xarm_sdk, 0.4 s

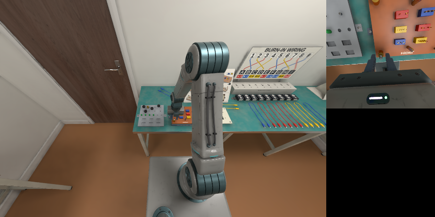R 464 58 885, -1 0 -100, -1 -100 0, 28. Base. Camera 0 149 1572, 63 -1 -78, -1 -100 0
arm.set_servo_cartesian([463.7, 57.5, 884.6, -179.8, 0.3, -0.5])
arm.set_gripper_position(215)
base.move(0.0, 0.0, 0.0)

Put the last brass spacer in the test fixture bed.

arm.set_servo_cartesian([490.1, 92.5, 939.8, -179.8, 0.2, -11.0])
arm.set_gripper_position(238)
